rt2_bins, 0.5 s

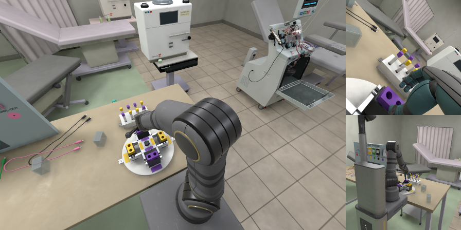R 454 77 103, 9 0 -100, 100 -1 9, 38, tips 13 15 104, 17 65 105, 3 66 105. Base. Camera 8 122 672, 58 -30 -75, -46 -89 0

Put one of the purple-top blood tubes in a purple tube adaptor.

0 207 117 151 128 138 91 168 128 128 127 129 127 128 128 126 128 128 128 128
